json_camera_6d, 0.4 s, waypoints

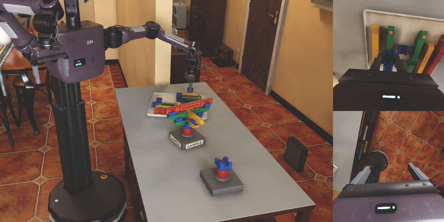R -448 -135 1276, -3 89 46, -72 30 -62, 110. L 162 -151 2198, -3 89 46, -9 45 -89, 37. Base. Camera 977, 2 -89 -46
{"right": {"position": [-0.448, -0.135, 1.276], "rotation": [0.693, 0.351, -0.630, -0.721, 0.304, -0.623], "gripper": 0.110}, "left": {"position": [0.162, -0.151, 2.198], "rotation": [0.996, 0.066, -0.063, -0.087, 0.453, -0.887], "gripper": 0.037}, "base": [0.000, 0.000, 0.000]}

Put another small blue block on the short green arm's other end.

{"right": {"position": [-0.449, -0.135, 1.276], "rotation": [0.693, 0.351, -0.630, -0.721, 0.305, -0.622], "gripper": 0.110}, "left": {"position": [0.217, -0.123, 2.204], "rotation": [0.997, 0.056, -0.057, -0.076, 0.463, -0.883], "gripper": 0.000}, "base": [0.000, 0.000, 0.000]}
